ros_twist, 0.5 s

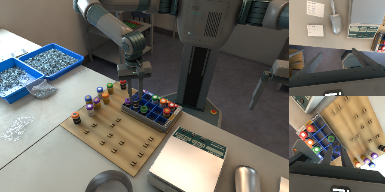R 584 -193 110, 0 0 -100, 52 -86 0, 30. L 609 309 237, 0 0 -100, 0 -100 0, 128. Base. Camera 1166 76 689, -69 -27 -67, -36 93 0

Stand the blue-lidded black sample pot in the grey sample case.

right_twist: {linear: {x: 0.000, y: 0.000, z: -0.003}, angular: {x: 0.00, y: 0.00, z: 0.00}}
right_gripper: {position: 0.000}
left_twist: {linear: {x: -0.001, y: 0.000, z: 0.000}, angular: {x: 0.00, y: 0.00, z: 0.00}}
left_gripper: {position: 0.128}
cmd_vel: {linear: {x: 0.000, y: 0.000}, angular: {z: 0.000}}
